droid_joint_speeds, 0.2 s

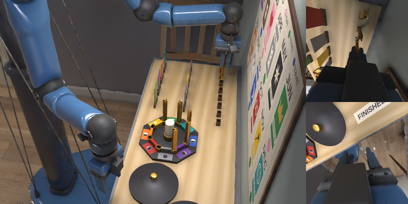R joints 40 -7 118 0 -111 -21, 310 -410 115, 0 0 -100, -34 -94 0, 54. L joints -2 31 69 0 -100 92, 618 196 127, 0 0 -100, 100 -1 0, 10. Torso joints 840. Base. Camera 544 -963 989, -13 71 -69, 98 18 0

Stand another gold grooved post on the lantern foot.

[0.00, 0.00, -0.01, 0.00, 0.00, 0.00, 0.42, -0.14, -0.01, 0.79, -0.01, -0.72, -0.24, 1.00, 0.000, 0.000, 0.000, 0.00]
